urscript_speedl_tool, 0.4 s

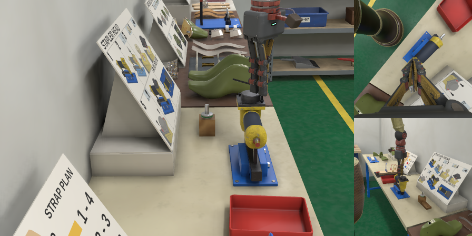R 187 365 1049, -1 100 0, -75 -1 -67, 3. Base. Camera 1355, -1 39 92, 100 3 0

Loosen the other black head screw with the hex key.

speedl(in_tool([0.006, 0.008, -0.001, 0.01, 0.01, -2.12]), a=5)
rq_move(255)
set_base([0.000, 0.000, 0.000])
